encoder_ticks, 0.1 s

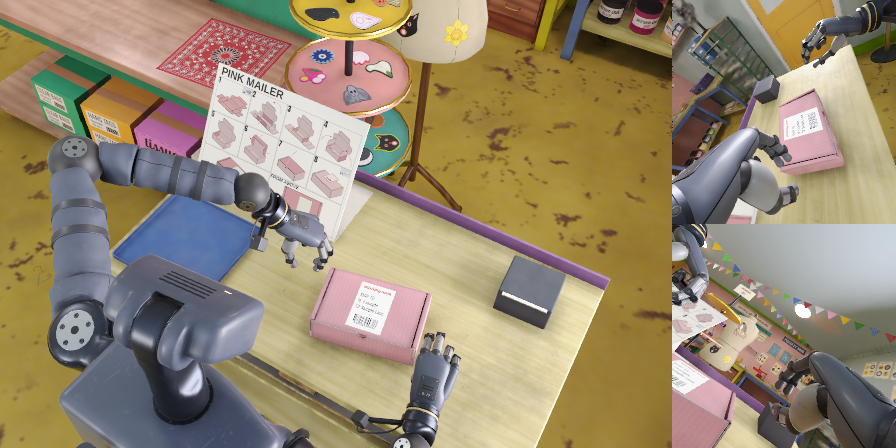R joints 63 66 -112 132 -61 -68 119, 486 -182 1001, 84 21 -50, 48 14 86, 18, tips 15 30 124, 24 63 125, 6 63 125, -10 40 66, -21 39 59. L joints 111 50 -117 114 95 -41 7, 497 128 1025, -2 3 -100, -58 82 3, 30, tips 15 -24 124, 24 -69 125, 6 -69 125, -10 -40 66, -21 -39 59. Torso joints 723. Base. Camera -199 -405 2190, 54 35 -76, 56 -83 1
2767,2800,775,3547,1357,1269,3399,18,15,30,124,24,63,125,6,63,125,-10,40,66,-21,39,59,3316,2616,720,3343,3125,1585,2130,30,15,-24,124,24,-69,125,6,-69,125,-10,-40,66,-21,-39,59,723,0,0,2048

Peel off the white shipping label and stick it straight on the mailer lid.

done
